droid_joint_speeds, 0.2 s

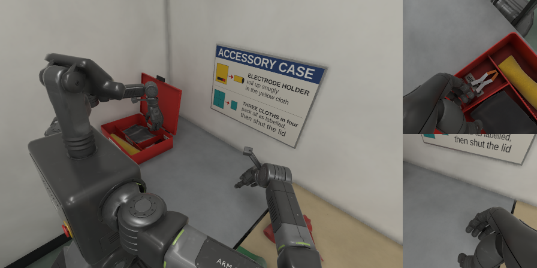R joints 86 79 -81 116 98 -52 40, 428 -251 993, -18 52 -84, 98 12 -14, 40, tips 15 20 124, 21 74 126, 4 74 125, -13 75 122, -28 77 109. L joints 99 60 -93 92 94 -91 -61, 457 383 963, 2 58 -82, 4 82 58, 42, tips 15 -18 124, 21 -76 125, 4 -75 125, -12 -76 122, -28 -78 110. Torso joints 278. Base. Camera -89 -469 1559, 64 53 -55, 67 -74 5

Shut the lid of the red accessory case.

[-0.01, 0.00, -0.01, 0.00, -0.01, 0.01, 0.00, 0.59, 0.000, 0.000, 0.000, 0.000, 0.000, 0.000, 0.000, 0.000, 0.000, 0.000, 0.000, 0.000, 0.000, 0.000, 0.000, 0.09, 0.02, 0.02, -0.06, 0.15, -0.08, -0.07, 0.56, 0.000, 0.000, 0.000, 0.000, 0.000, 0.000, 0.000, 0.000, 0.000, 0.000, 0.000, 0.000, 0.000, 0.000, 0.000, 0.004, 0.000, 0.000, 0.00]
